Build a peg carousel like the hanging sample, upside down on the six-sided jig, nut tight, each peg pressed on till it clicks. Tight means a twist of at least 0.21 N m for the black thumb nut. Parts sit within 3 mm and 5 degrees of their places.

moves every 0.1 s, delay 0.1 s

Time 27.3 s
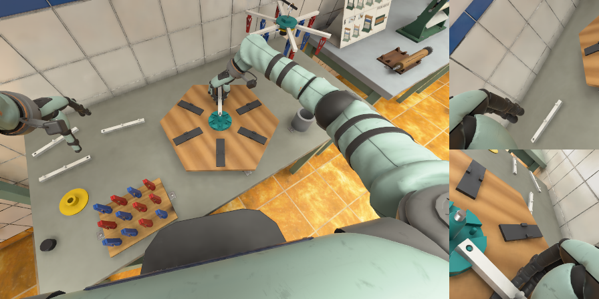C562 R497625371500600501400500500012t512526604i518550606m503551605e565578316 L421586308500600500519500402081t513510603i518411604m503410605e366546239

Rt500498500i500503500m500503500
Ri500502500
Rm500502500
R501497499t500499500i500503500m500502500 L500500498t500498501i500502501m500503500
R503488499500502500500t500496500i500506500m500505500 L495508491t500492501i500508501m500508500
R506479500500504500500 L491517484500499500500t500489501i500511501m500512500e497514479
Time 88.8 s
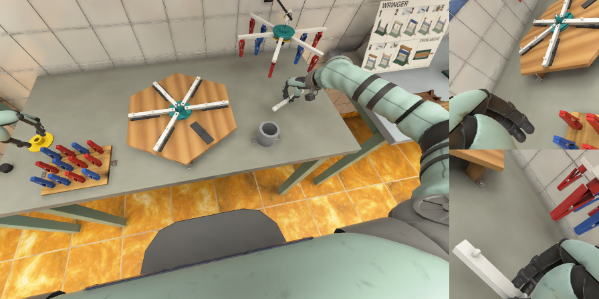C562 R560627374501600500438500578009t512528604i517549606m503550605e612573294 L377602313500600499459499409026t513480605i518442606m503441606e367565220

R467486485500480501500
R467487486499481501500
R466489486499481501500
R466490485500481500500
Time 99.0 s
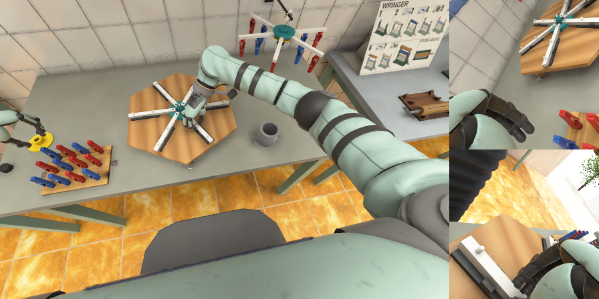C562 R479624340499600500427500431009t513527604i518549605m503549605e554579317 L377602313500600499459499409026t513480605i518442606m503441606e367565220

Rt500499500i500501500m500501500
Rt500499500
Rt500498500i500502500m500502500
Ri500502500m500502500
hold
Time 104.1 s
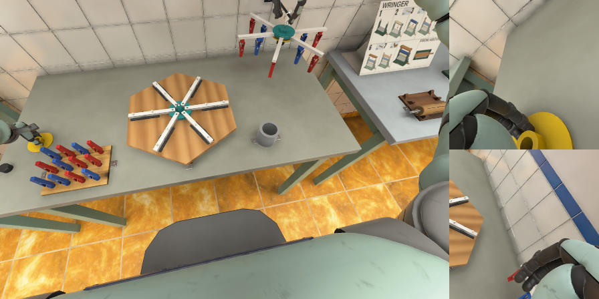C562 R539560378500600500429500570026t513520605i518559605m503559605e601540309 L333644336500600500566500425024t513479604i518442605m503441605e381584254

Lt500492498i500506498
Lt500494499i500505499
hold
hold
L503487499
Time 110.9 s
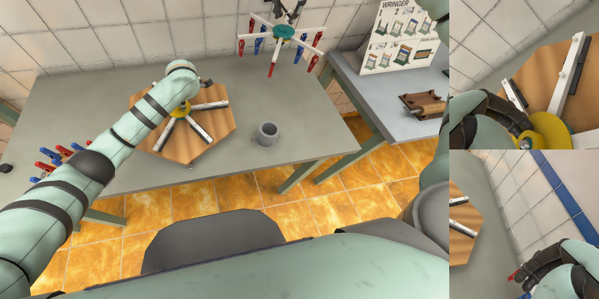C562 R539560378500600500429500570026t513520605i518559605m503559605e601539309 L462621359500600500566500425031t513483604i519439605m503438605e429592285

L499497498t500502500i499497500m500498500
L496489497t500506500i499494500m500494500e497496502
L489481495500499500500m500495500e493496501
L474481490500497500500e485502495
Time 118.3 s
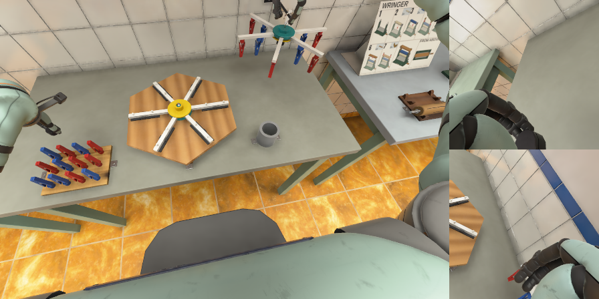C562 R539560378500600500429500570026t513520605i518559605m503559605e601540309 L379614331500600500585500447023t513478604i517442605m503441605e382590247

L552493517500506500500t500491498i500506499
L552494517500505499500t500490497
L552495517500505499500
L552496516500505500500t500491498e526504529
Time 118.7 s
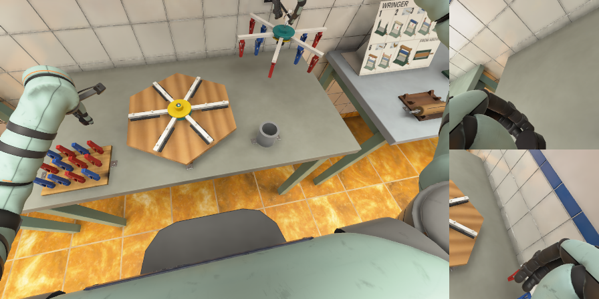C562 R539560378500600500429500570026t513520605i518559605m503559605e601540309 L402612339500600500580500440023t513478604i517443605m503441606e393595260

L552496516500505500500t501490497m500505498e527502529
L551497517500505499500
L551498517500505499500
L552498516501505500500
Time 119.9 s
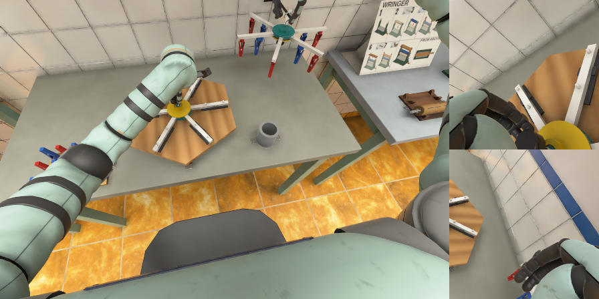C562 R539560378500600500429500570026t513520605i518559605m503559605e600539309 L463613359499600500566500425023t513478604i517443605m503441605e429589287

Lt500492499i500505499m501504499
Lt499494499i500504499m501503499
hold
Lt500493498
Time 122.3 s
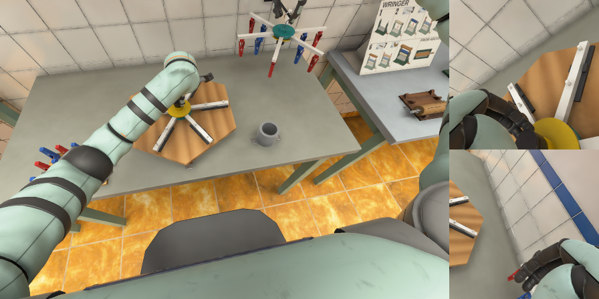C562 R539560378500600500429500570026t513520605i518559605m503559605e601539309 L463616359500600500566500425024t514479604i518443605m504441605e429590287

L499498498500524500500
L499499498500535499500
L499499497499544499500t499492498i500504499
L499499497499547499500t499491498i500505499m500504499
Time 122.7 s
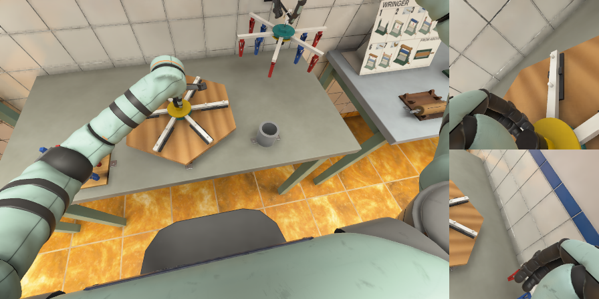C562 R539560378500600500429500570026t513520605i518559605m503559605e601539309 L463616358499600500521500402024t515478604i518442605m504441605e415587284

L499499497500548499500t499490498
L498499497500548499500
L498499498500548499500t499491498
L498499498500548499500
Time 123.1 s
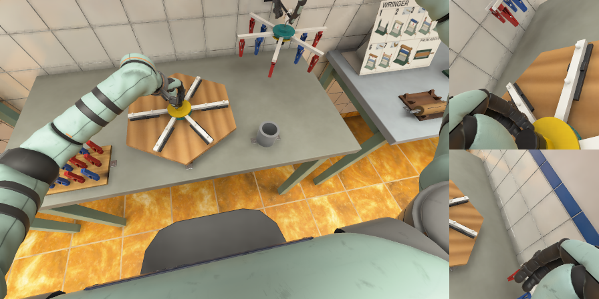C562 R539560378500600500429500570026t513520605i518559605m503559605e601539309 L462616358499600500450499413023t514478604i518442605m503441605e404582282

L498499498500548499500
L498499499500548499500
L498499499499547499500
L498499499499547499500
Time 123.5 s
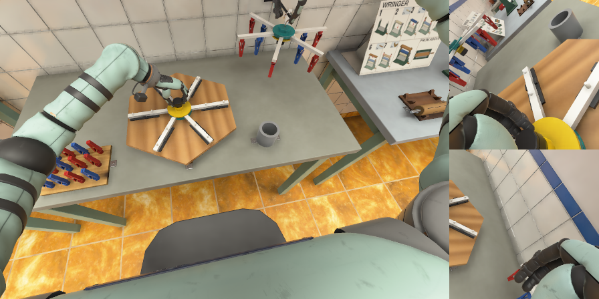C562 R539560378500600500429500570026t513520605i518559605m503559605e601539309 L462616358499600500405499468023t514477604i518442605m503441605e409578287

L498499499500547500500
L498499499500539500500
L499499499500529500500
L499499498500516500500t498492498i499506499
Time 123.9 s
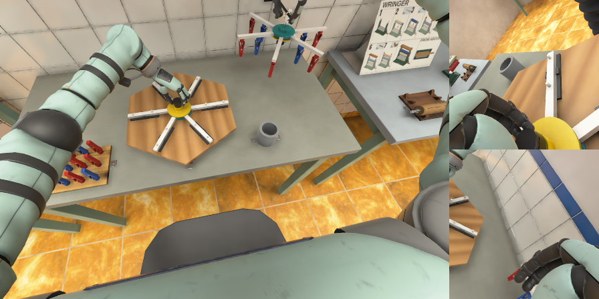C562 R539560378500600500429500570026t513520605i518559605m503559605e600539309 L461616358500600500404500526023t515478604i518442605m503441605e424569296

L499499498
Lt497493498i499505499
Lt497492498
Lt498493498i500504499m500503499
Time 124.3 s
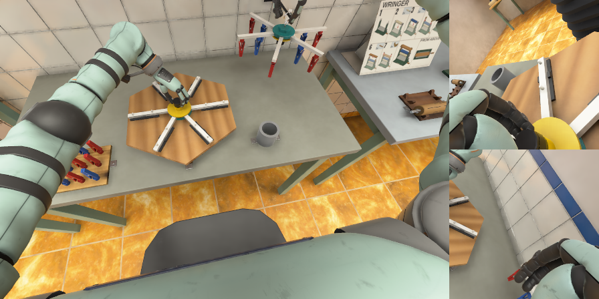C562 R539560378500600500429500570026t513520605i518559605m503559605e601539309 L461616358500600500405500530023t514478604i518442605m503441605e427568297

Lt500498500i500501500m500501500
Lt501500500i500499500m500499500
Lt500501500i500499500m500499500
L499499498500498500500t500502500i500498500m500498500
L500498498500487500500t500503500i500498500m500497500
L500498498500474500500t500504500i500496500m500496500
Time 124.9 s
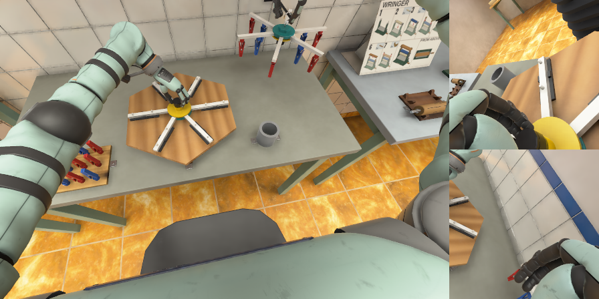C562 R539560378500600500429500570026t513520605i518559605m503559605e601539309 L461616358500600500404500526028t515480605i518440605m503439605e423570295

L499498498500461500500i500498500m500498500
L500498497501451500500t499503500i500498500
L501498498501447500500
L501498498501446499500t498502500e477510481
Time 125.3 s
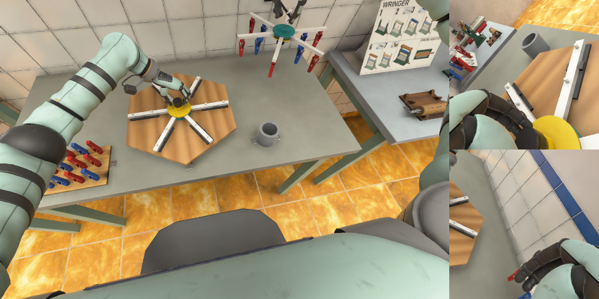C562 R539560378500600500429500570026t513520605i518559605m503559605e601539309 L462616358498600499407498464034t514484605i518437605m503436605e406578285

L501498499501446499500
L502498500501446499500
L502499500501446499500
L501499501501446500500
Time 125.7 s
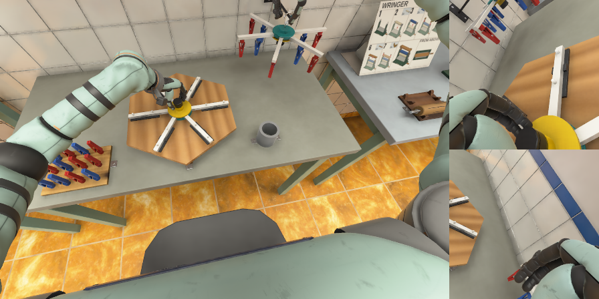C562 R539560378500600500429500570026t513520605i518559605m503559605e601540309 L462617358500600499464499407036t513485605i518437605m503436605e404581283

L500498501501446500500
L500497500501446501500
L499498500500446501500
L499498500500447501500t500497500i500503500m500503500
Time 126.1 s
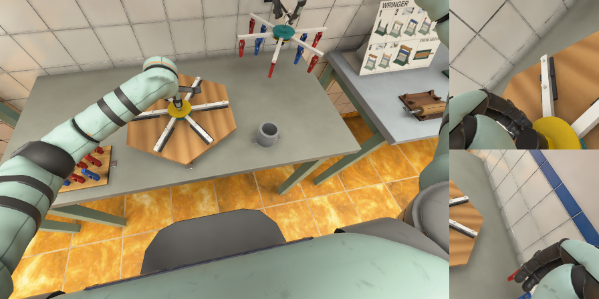C562 R539560378500600500429500570026t513520605i518559605m503559605e601540309 L462617359502600500544499410036t513485605i518437605m503436605e420585287

L500498499500456502500t500494500i500505500m500505500
L500498499500468502500
L500498498500483502500t500498500i500502500m500502500
L499498498500497502500t501496499i500502499
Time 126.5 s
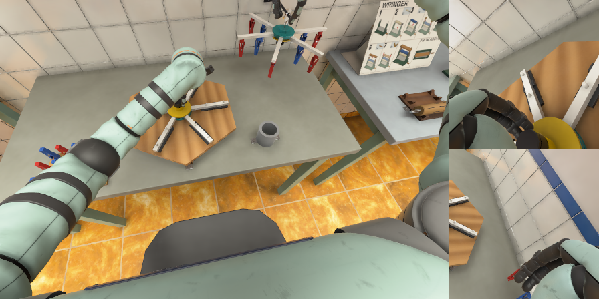C562 R539560378500600500429500570026t513520605i518559605m503559605e600539309 L462616359501600500587499450028t512481605i518441605m503440605e436587289

L499498498500512501500t501492498i500504499m500502499
L499498498500525500500t501493498
L499498498500539500500
L499498498499549500500t500493498i500505499m501502499
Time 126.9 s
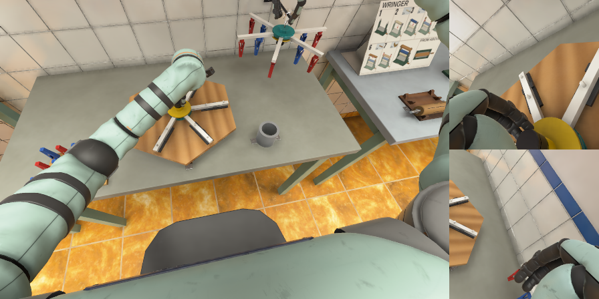C562 R539560378500600500429500570026t513520605i518559605m503559605e600540309 L462616359500600500571500430026t513480604i518441605m503441605e425586288

L499499497499554499500t500492498
L499498497500555499500t500491498i499506499m500503499
L499498497500555499500
L499498498499555499500
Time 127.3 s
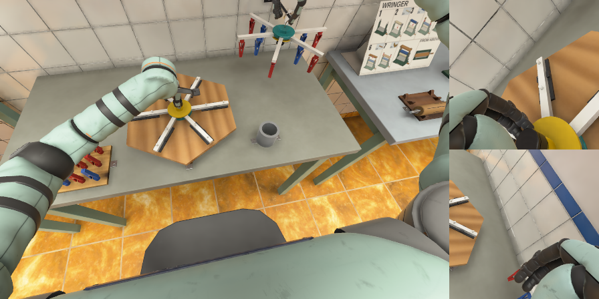C562 R539560378500600500429500570026t513520605i518559605m503559605e601540309 L463617358499600500498500400025t513479604i518441605m503441605e406582283

L498498498500554499500t499492499i500507499
L498498498500554499500
L498498499500554499500
L498498499500554499500
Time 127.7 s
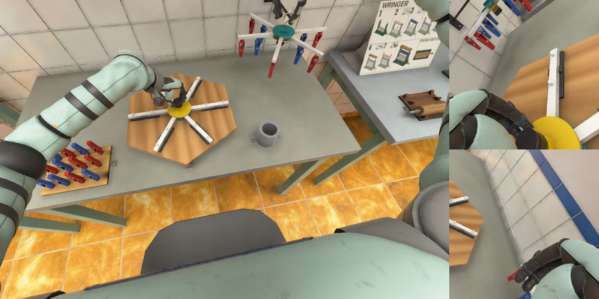C562 R539560378500600500429500570026t513520605i518559605m503559605e601540309 L462617358499600500425499434025t513478604i518441605m503440605e404577284

L498498499499554499500
L498499499499553499500
L499498499500544499500
L499498499500533500500
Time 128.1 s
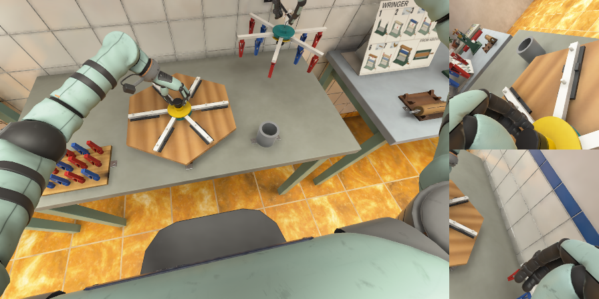C562 R539560378500600500429500570026t513520605i518559605m503559605e601540309 L461617358500600500400500507025t513478604i518441605m503440605e420571294

L499498498500519500500
hold
hold
hold
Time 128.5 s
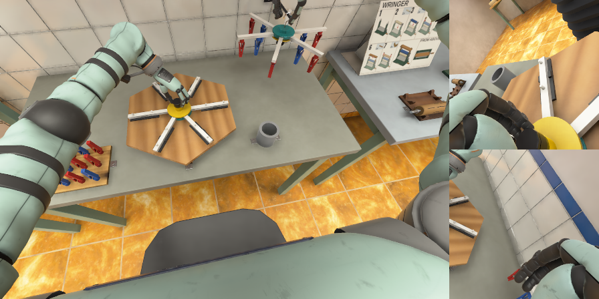C562 R539560378500600500429500570026t513520605i518559605m503559605e600539309 L461617358500600500405500530025t513479604i518441605m503441605e426567297

Lt499494499i500505499
Lt500498500i500502500m500501500
Lt500501500i500499500m500499500
L499498498500497500500t500501500i500499500m500498500
L500499498500487500500t500502500i500498500m500498500
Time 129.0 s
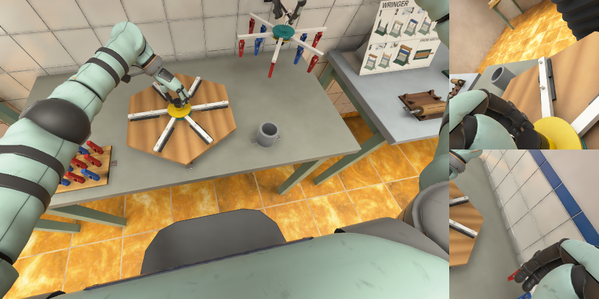C562 R539560378500600500429500570026t513520605i518559605m503559605e601540309 L461616358500600500404500530028t513480605i518440606m503440605e426568297

L500499498501475500500t500502500i500498500m500497500
L499499498501461500500t500503500i500496500
L499498497500451500500i500497500m500499500
L500498497500447499500t500503500
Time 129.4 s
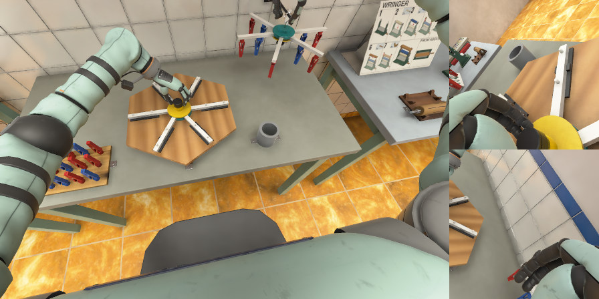C562 R539560378500600500429500570026t513520605i518559605m503559605e601539309 L462617358498600500401498483033t513483605i518437606m503437605e409575288

L501498498501446499500
L501499499501446499500e485504489
L502499499501447499500m501500500
L502498500501447500500i500501500
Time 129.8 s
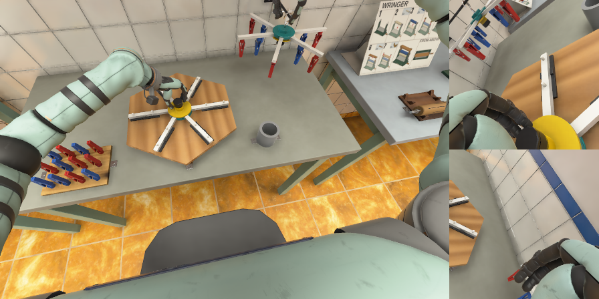C562 R539560378500600500429500570026t513520605i518559605m503559605e601540309 L462617358500600499446499416036t513485605i518436606m503437605e402577283

L501498500501446500500
L500498500501445500500
L500498501501446501500
L500498501500446502500
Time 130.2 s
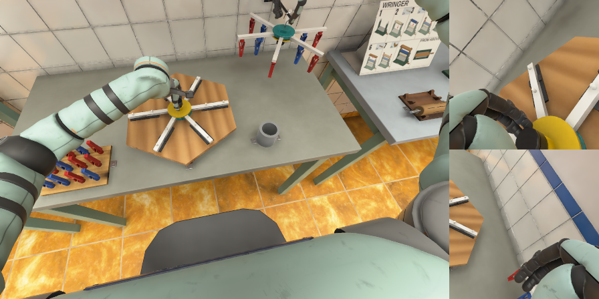C562 R539560378500600500429500570026t513520605i518559605m503559605e601539309 L462616358502600499525499403036t513485605i518437606m504437605e413580288

L500498500500447502500t500497500i500504500m500502501
L500499499500456502500t500494500i500506500m500504501
L499499499500469502500i500506500m500505500
L499498498500483501500t500499500i500502500m500501500
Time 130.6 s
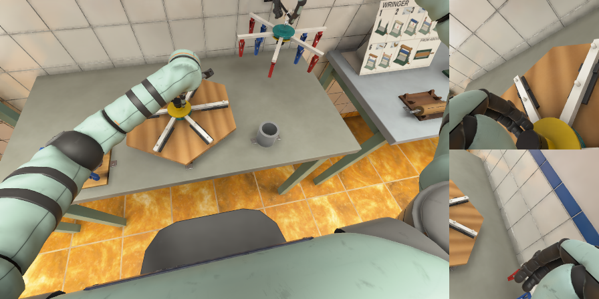C562 R539560378500600500429500570026t513520605i518559605m503559605e600539309 L462617359501600500583499444029t513481605i518441606m504439606e431583291

L499498497500497501500t500495499i500504499m500502499
L499498497500512501500t501491498i499507498m500503499
L499498498500526500500t501492498i499506498
L499498498500539500500
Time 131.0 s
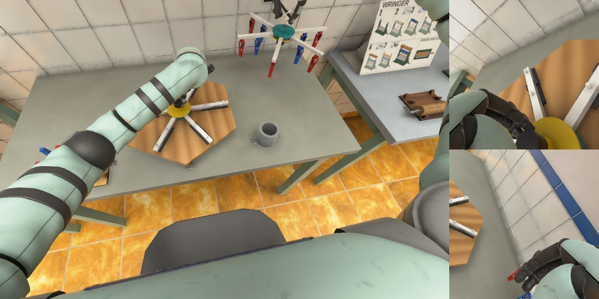C562 R539560378500600500429500570026t513520605i518559605m503559605e600539309 L462617359500600500580500440024t514479604i518443605m504441605e427583290

L499498497500549500500t499492498i500506498
L499498497500554500500t498491498i500507499m500503499
L499498497499555499500t498491498
L498498497499555499500i500508498e466487488
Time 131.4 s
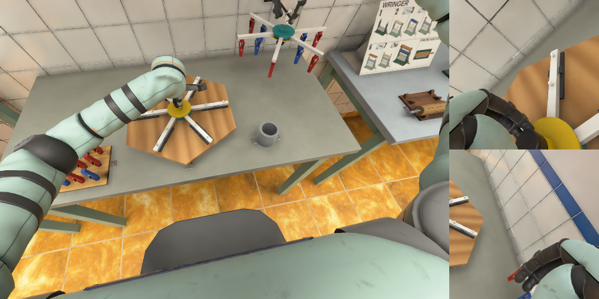C562 R539560378500600500429500570026t513520605i518559605m503559605e601539309 L463617358499600500519500402024t514479604i518443605m504442605e408580286

L498499497500554499500
L498499497500554499500
L497498498500554499500
L497498499500554499500
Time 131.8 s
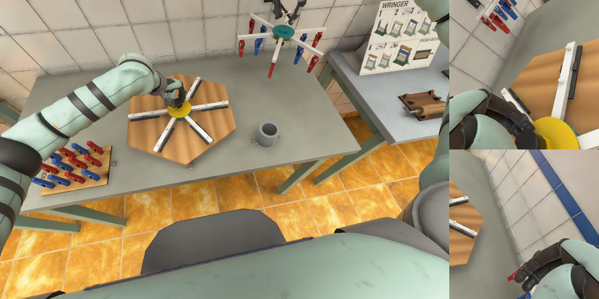C562 R539560378500600500429500570026t513520605i518559605m503559605e601540309 L462617358499600499440499420023t513478604i518443605m503441605e401575284

L497498499500554499500
L497498500499554499500
L498498500499553499500
L499498499500545499500
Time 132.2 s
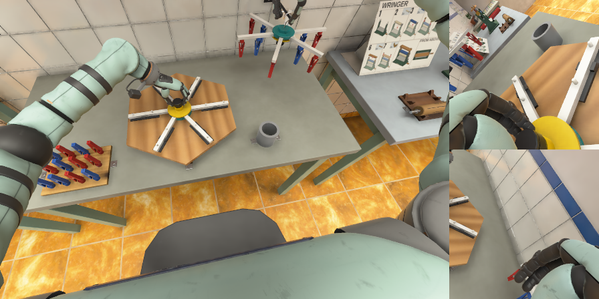C562 R539560378500600500429500570026t513520605i518559605m503559605e601540309 L462617358499600500402499480023t513478604i519443605m504441605e409573289

L499498499500533500500
L499498499500518500500
hold
hold
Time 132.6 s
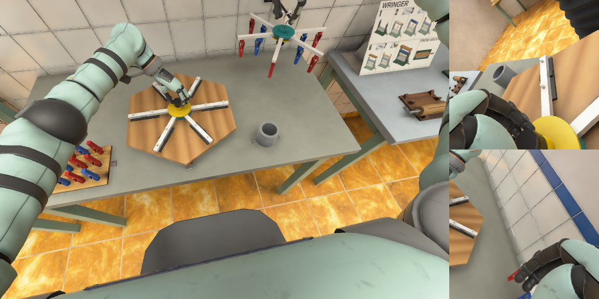C562 R539560378500600500429500570026t513520605i518559605m503559605e600540309 L461617358500600500405500530023t513478604i519443605m504441605e426567297

hold
Lt499496499i499504499m500502499
Lt500501500i500501500m500501500
Li500499500m500499500
L499499498500498500500t500501500i500498500m500498500
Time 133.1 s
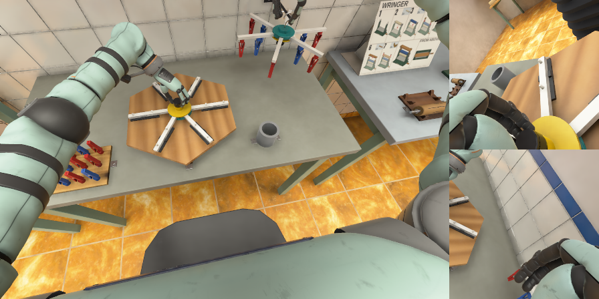C562 R539560378500600500429500570026t513520605i518559605m503559605e601540309 L461617358500600500405500530025t514480604i518442605m503441605e426567297

L499499498500487500500t500502500i500498500m500497500
L499498498500474500500t499503500i500497500m500497500
L499498497501461500500t500504500i500497500
L500498498501451500500i500497500
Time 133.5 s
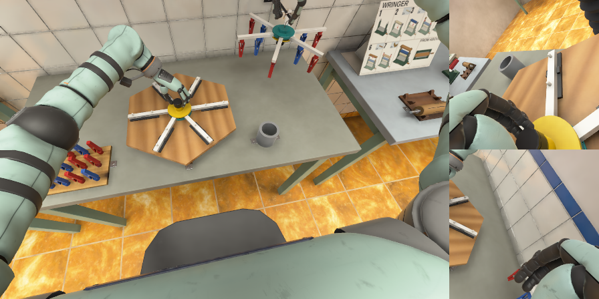C562 R539560378500600500429500570026t513520605i518559605m503559605e601540309 L461617358499600499400499502031t514482604i519439605m503438605e413572291

L501498498500447499500t500502500m500499500
L501498498501446499500
L501499498501446499500t499501500i499500500
L502499499501446499500e497504497
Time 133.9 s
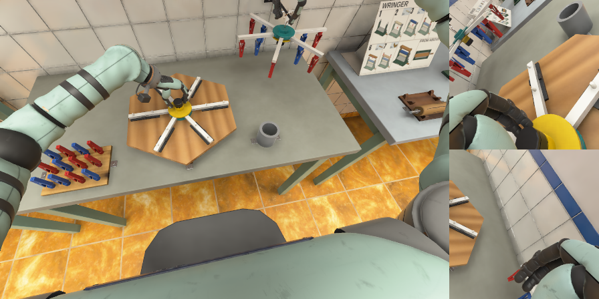C562 R539560378500600500429500570026t513520605i518559605m503559605e601540309 L462617358498600499430498429035t514484604i519436605m503437605e400573284

L502498500501447499500
L501498500501446500500
L500498500501446501500
L500497501501446501500
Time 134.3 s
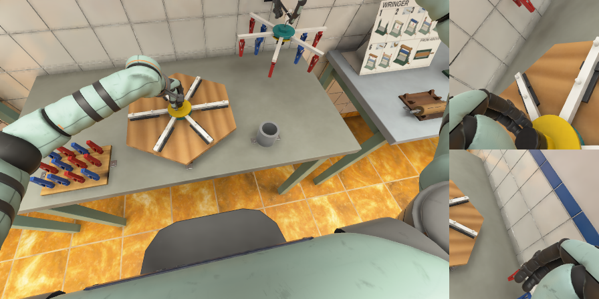C562 R539560378500600500429500570026t513520605i518559605m503559605e601539309 L462617358501600499505499400035t513485604i518437605m503436605e407576287

L500497501500445501500
L500498500500447501500t500498500i500503500m500503500
L500498499500457502500t500495500i500505500m500505500
L500499498500468502500i500505500m500505500
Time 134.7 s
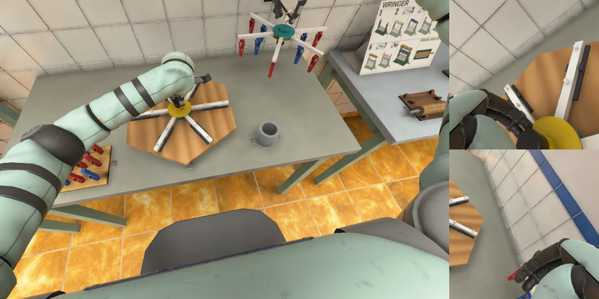C562 R539560378500600500429500570026t513520605i518559605m503559605e600539309 L462617359502600500575499434033t513484604i518438605m503438605e426579293

L499499498500483501500t500496500i500504500m500504500
L499498498500497501500t500499500i500501500m500501500
L499498498500512501500t500495499i500503499m500501499
L499498498500526500500t501491498i500505499m500502499e476496497
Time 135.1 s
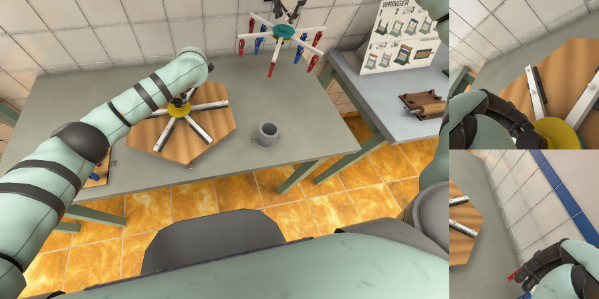C562 R539560378500600500429500570026t513520605i518559605m503559605e600539309 L462617359500600500586500448027t513481604i518442606m503441606e428579293

L500498497500539500500t501490498i500506499m500503499
L499498497500549500500t500490498i500507498m500504499
L499499497500554500500t500490498m500505499
L499499497500554499500i499508498
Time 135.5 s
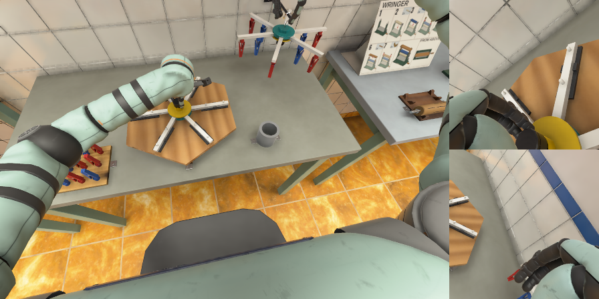C562 R539560378500600500429500570026t513520605i518559605m503559605e601539309 L462617358500600500539500408025t514480604i518442605m503441605e411577288

L498498497499554499500
L498498497499555499500
L498499498500555499500
L498499498500554499500
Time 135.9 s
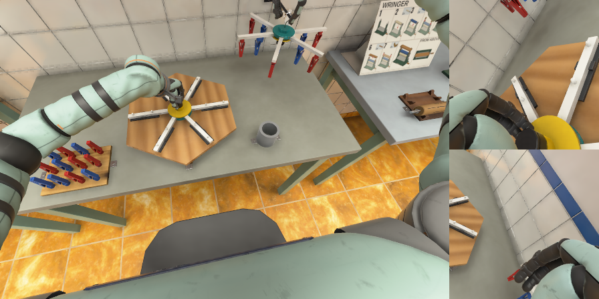C562 R539560378500600500429500570026t513520605i518559605m503559605e601539309 L462617358499600499457499410025t514479604i517442605m503441605e400573284

L497498499500553499500
L497498499500554499500
L498498499500555499500t498491498
L498499499499553499500
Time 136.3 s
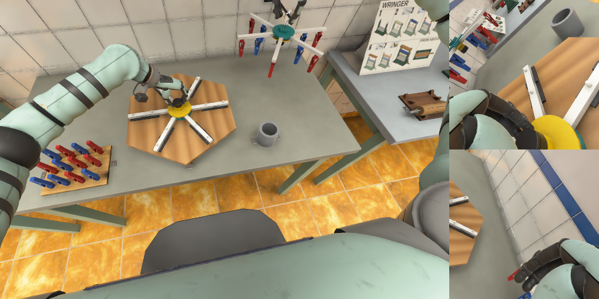C562 R539560378500600500429500570026t513520605i518559605m503559605e601539309 L462617358499600500405499470025t514479604i517442605m503441605e409572290

L499499499499544499500
L499498499500532500500
L499498498500518500500
hold
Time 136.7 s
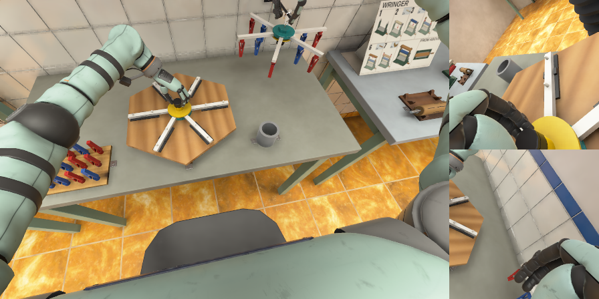C562 R539560378500600500429500570026t513520605i518559605m503559605e600539309 L461617358500600500404500528025t513479604i518442605m503442605e425567297

hold
hold
Lt498493498i500506499m501503499
Lt500498500i500502500m500501500
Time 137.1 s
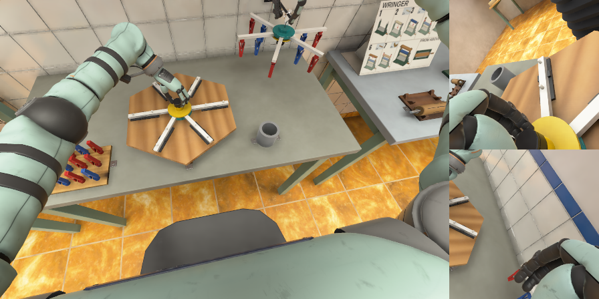C562 R539560378500600500429500570026t513520605i518559605m503559605e601539309 L461617358500600500405500530025t513479604i518442605m503442605e426566297

Lt500501500i500499500m500499500
L499498498500497500500t500501500i500499500m500499500
L499498498500487500500t500502500i500498500m500498500
L500499498500475500500t500502500i500498500m500498500
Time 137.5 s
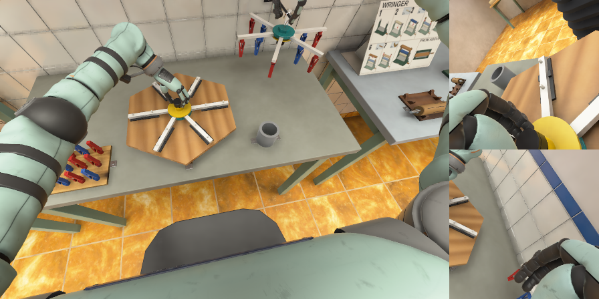C562 R539560378500600500429500570026t513520605i518559605m503559605e600539309 L461617358500600500403500526028t513481604i518440606m503440606e422568296

L499499498501461500500t500503500i500496500m500496500
L499498498501450500500
L500498497501447499500
L501498498501447499500
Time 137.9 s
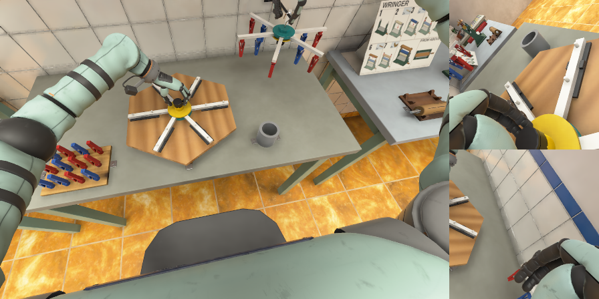C562 R539560378500600500429500570026t513520605i518559605m503559605e601539309 L462617358498600499407498463035t513484604i518437606m503437606e404572286

L502498499501446499500
L502498499501446499500
L502498500501447499500
L501498501501446500500
